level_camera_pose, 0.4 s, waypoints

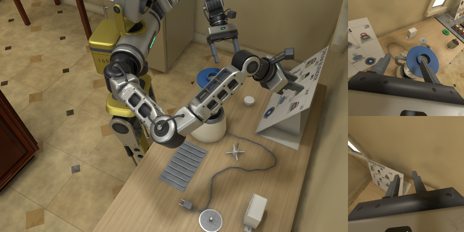R 366 604 625, 85 51 14, 16 0 -99, 34. L 193 683 851, 23 62 -75, -96 -1 -29, 78. Base. Camera 1047, -1 77 64, 100 1 0
R591651406585551514516500401034 L548671463523562425404499471078 B500500500

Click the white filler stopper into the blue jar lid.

L567678478523562425404499471079
